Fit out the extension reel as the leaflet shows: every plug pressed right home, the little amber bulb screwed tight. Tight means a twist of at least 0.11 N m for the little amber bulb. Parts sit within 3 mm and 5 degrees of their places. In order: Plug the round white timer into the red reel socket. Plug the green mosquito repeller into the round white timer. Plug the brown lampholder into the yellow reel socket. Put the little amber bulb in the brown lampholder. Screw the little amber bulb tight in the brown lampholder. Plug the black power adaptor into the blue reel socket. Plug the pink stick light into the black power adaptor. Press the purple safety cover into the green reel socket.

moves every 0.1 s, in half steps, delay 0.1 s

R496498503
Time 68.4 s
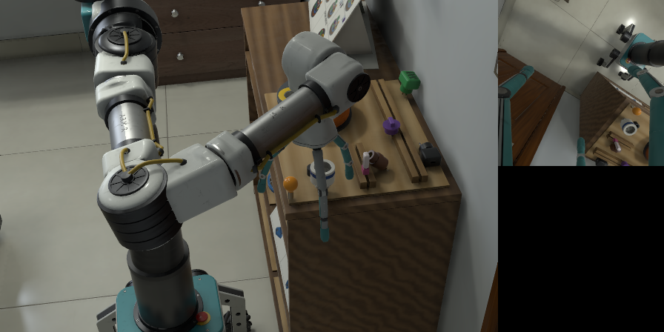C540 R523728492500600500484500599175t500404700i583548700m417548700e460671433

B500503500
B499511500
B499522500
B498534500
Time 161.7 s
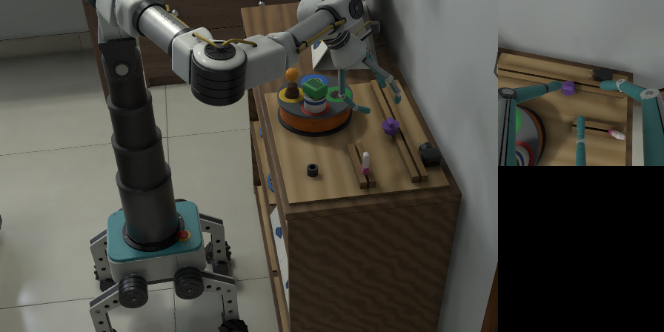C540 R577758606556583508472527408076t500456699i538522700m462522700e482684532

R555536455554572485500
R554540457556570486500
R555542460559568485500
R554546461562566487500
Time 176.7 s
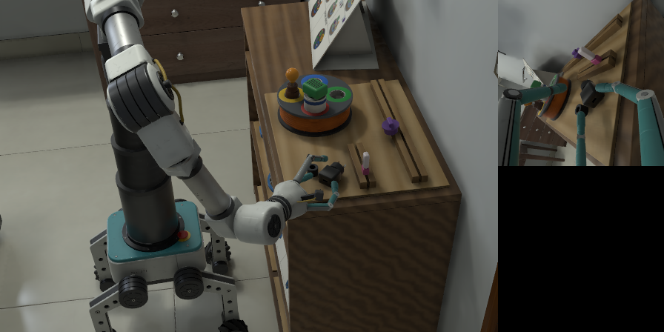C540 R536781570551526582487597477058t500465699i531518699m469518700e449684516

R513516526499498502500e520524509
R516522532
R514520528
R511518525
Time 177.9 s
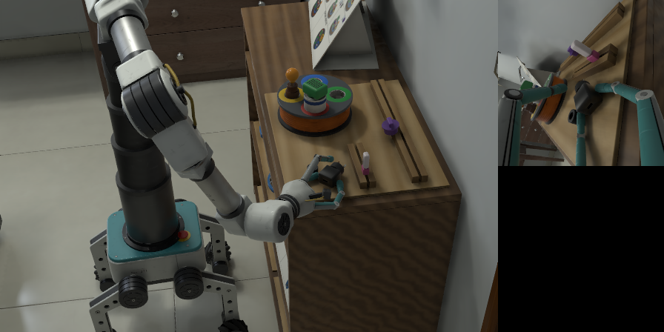C540 R540787577550527582487596477051t500468699i528516699m473516700e454689518

Rt500505500i496498500m505497500
Ri500501500m501500500
Rt500504500i500501500
Rt500504500
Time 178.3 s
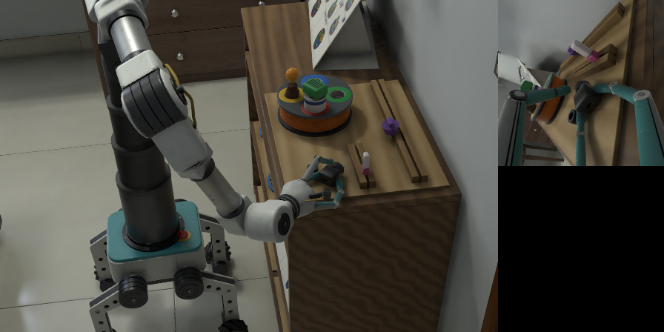C540 R540787577550527582487596477046t500474699i528516700m474514700e454689518

Rt500504500
Rt500504500
Rt500504500
Rt500504500
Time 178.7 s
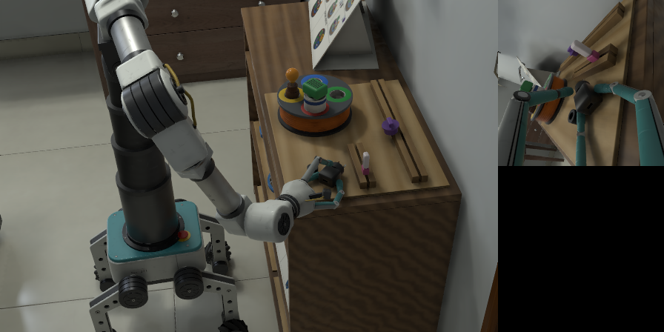C540 R540787577550527582487596477043t500479699i528516700m474515700e454689518

Rt500504500
Rt500504500
Rt500504500
Rt500504500
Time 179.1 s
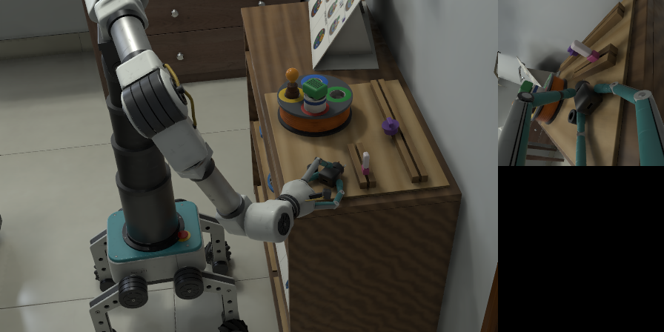C540 R540787577550527582487596477039t500485699i528516700m474515700e454689518

Rt500504500
Rt500504500
Rt500504500
Rt500504500
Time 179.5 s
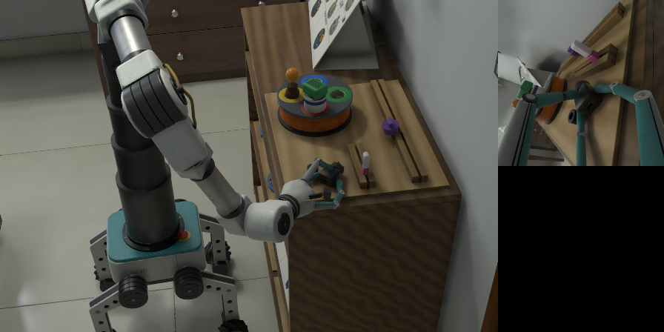C540 R540787577550527582487596477036t500490699i528516700m474515700e454689518

Rt500504500
Rt500503499i494497499m506496498
Rt500506497i490494497m511493497
hold
Rt500506498i490494498m510495498
Ri490495498
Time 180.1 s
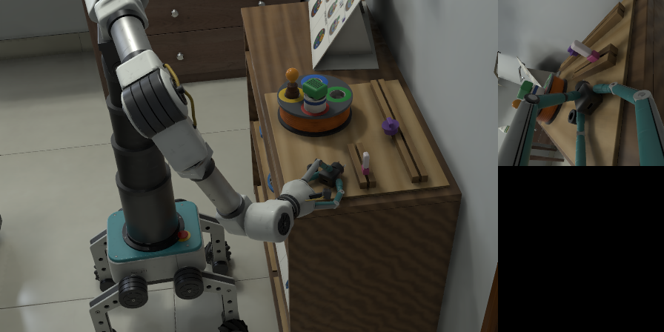C540 R540787577550527582487596477032t500492699i527515699m476513700e454689518

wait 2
R498476503t500512495i483491495m517492495
R500452504t500519492i474486492m526486491
R513424510t500520491i471484490m529484489
R526408519i470483489m529484489
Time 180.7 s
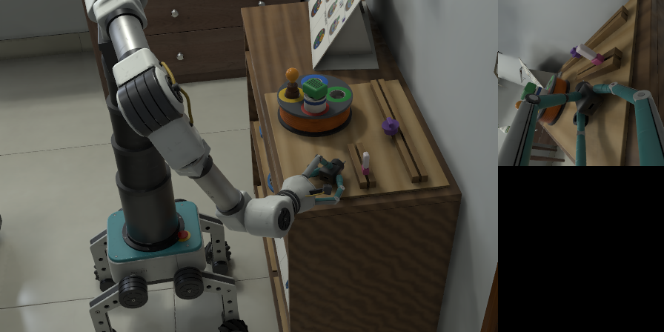C540 R541781577550527582486596477028t500495697i526515699m477513699e451685517

R543400542t500517493
R551404563
R552412582498498503500m529485489
R546422590493498508500
